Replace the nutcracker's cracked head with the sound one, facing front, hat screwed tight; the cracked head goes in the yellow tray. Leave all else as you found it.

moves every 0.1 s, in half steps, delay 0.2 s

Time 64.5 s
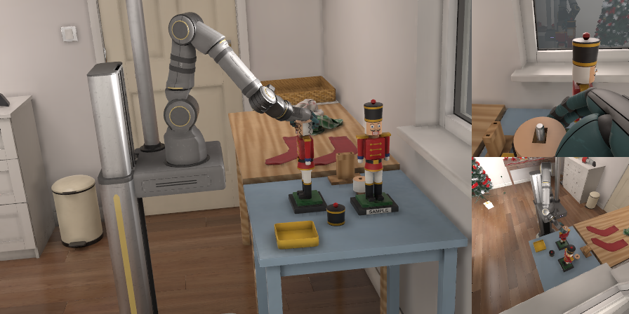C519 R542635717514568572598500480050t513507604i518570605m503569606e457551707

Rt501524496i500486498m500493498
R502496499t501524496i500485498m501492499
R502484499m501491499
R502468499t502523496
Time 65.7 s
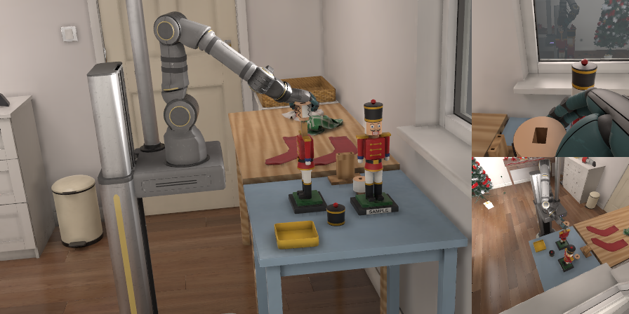C519 R542619717514568572598500480046t512509604i518568605m504568605e446550707

hold
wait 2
Rt503524496
R503500501
hold
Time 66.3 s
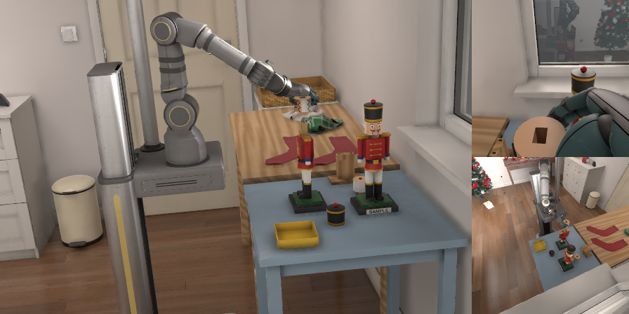C519 R542616716514568572598500481046t512509604i518568605m504568605e443550707

hold
R497492481500504500500
R493488461500508500500
R486492431500512500500
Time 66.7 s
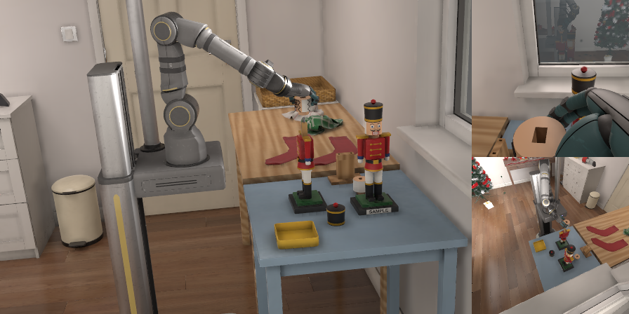C519 R542616717514568572598500480046t513509605i518568605m504568605e443550707

R481508408500516500500
R476528391501520502500
R473548385501522502500
R474570392499524503500
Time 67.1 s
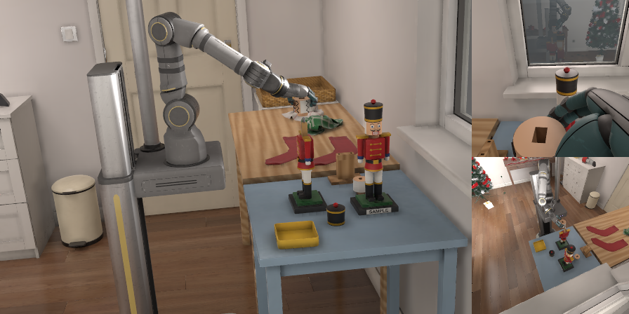C519 R540615707519568571597500474046t513509605i518568605m504568605e442550707

R474586400498526501500
R477602415498526501500
R478610425500526500500
R481618435501528502500
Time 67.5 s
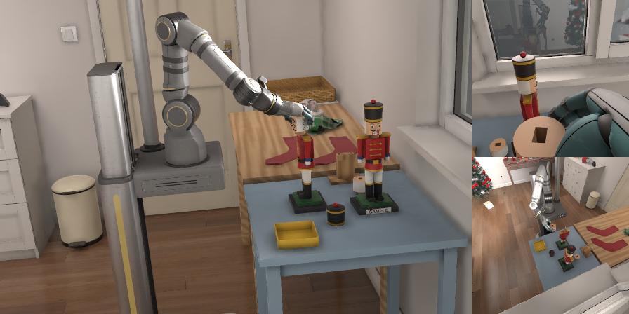C519 R536626688528568568592501461046t513509605i518568605m504568605e449551705

R481620440501528502500
R481620440499528503500e615550457
R480618438498528501500
R481614431498530501500
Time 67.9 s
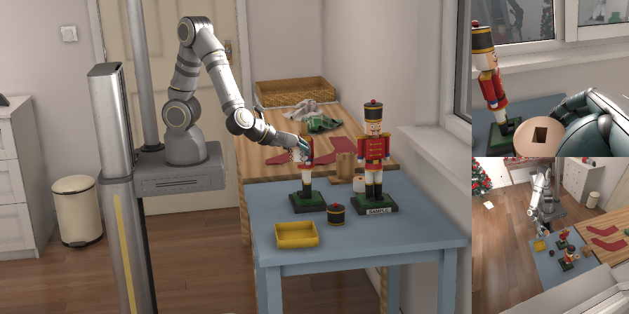C519 R532646675539568563584501447045t513509605i518568605m504568605e466554699

R479610427500530500500
R482602432500530500500
R485594442500528500500
R491580462498522501500
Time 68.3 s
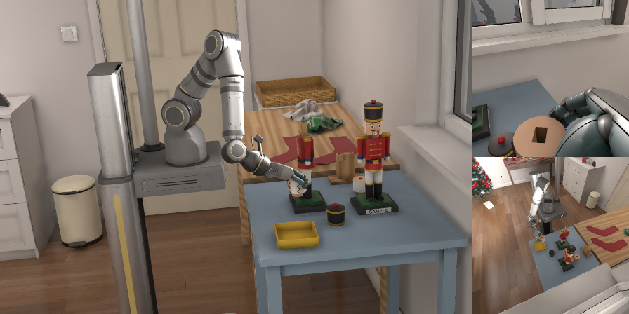C519 R529666663548568555574502433045t513509605i518568605m504568605e485567689

R495564478499516503500
R497538490499510503500
R499518498500506500500
hold
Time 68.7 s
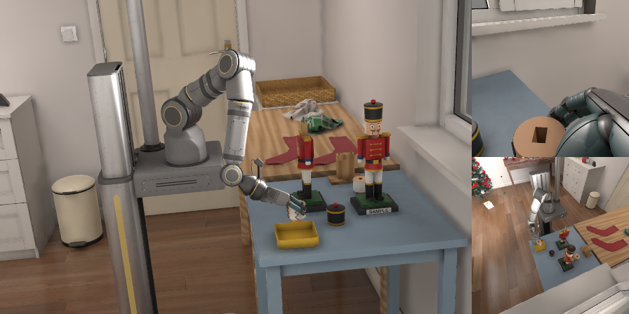C519 R527682655556569547563502423045t513509605i518568605m504568605e493581681

hold
hold
hold
hold
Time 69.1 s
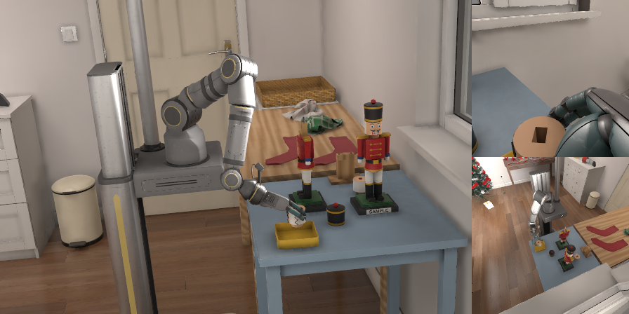C519 R527684654557568546562502421045t513509605i518568605m504568605e494581680

R500498500
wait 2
R502512499
R502528499501500502500
R503544501
R503550501
R503544501
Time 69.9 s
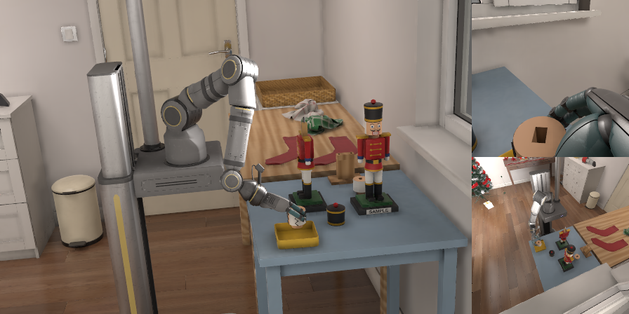C519 R527685654557568546562502421045t513509605i518568605m504568605e494583680

R500534500
hold
R500508500
hold
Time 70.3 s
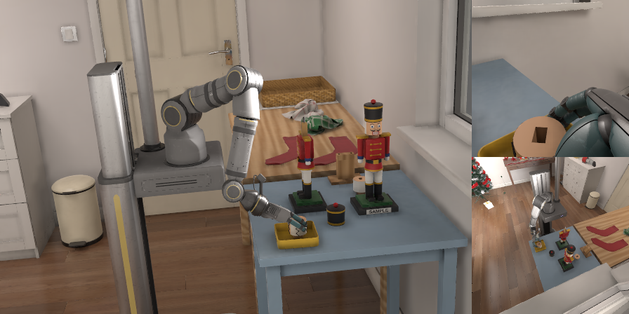C519 R527694655556569546562502422045t513509605i518568605m504568605e497591677

hold
hold
hold
Re518512522
Re537528544
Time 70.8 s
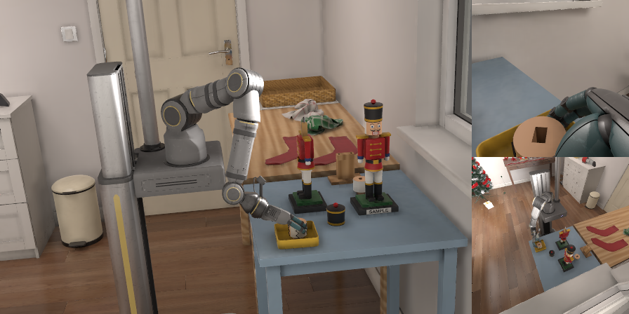C519 R527694654556569546562502421045t513509605i518568605m504568605e497591677

Re548540560
Re546544564
Rt501519497i499488499m500494499e538546563
Rt500507500i500495500m500498500
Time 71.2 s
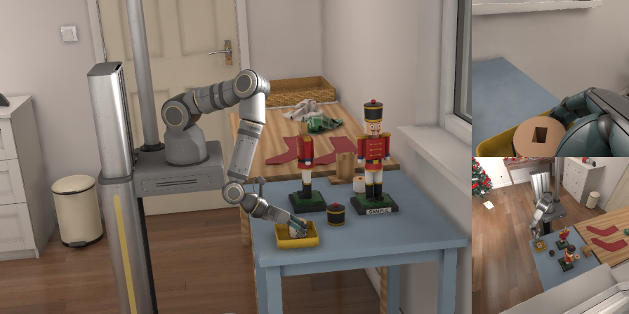C519 R527694654556569546562503422045t513509605i518568605m504568605e502594683

R501498502t500499500i500501500m500501500e513518525
R500496500t500499500i500501500m500501500
R500494500t500499500i500502500m500502500
R500492500t500498500i500502500m500502500
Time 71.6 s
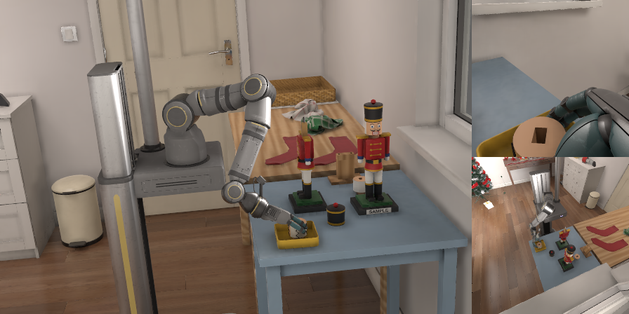C519 R527694655556569546562502421049t513507605i518569606m504569606e507600691

R500488500t500495500i500505500m500505500
R502478499t500491500i500510500m500510500
R502464499t500489500i500512500m500512500
R501436497497502504500t500492500
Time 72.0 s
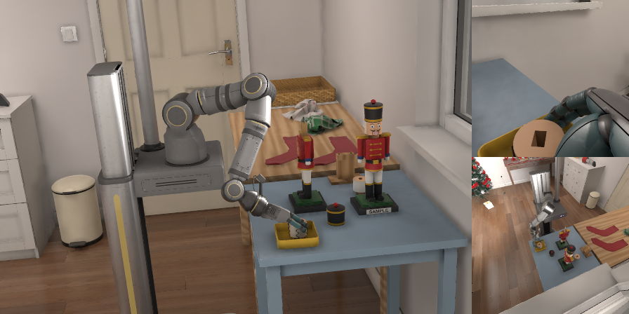C519 R527692654556569546562502421055t513504605i518573606m503573606e507599692

R504408495493506508500
R510386490490512512500
R518374486488514516500e440380582
R526368486490516515500t500501500e421382585
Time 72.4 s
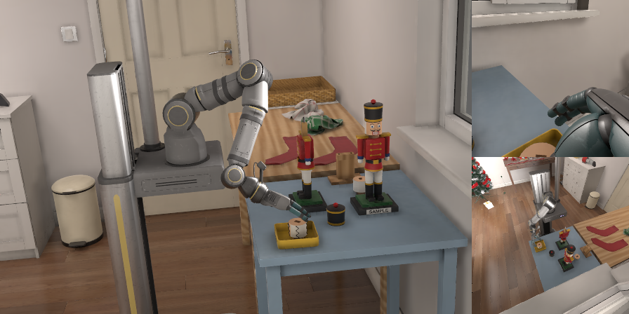C519 R528678653555572542559502419076t513495605i518584606m503583606e503585699

R534366491490516515500e403388581
R543368504491516514500
R549374519491516514500
R552384538492514511500
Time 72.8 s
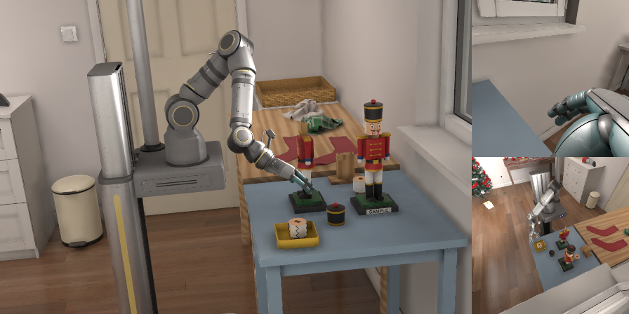C519 R532658652552579533552502415075t513496605i518584606m503583606e492569710

R552396551494514510500e344434493
R551416561495512507500e388462503
R550432564497512506500e459498563
R549442571496512505500e517532629
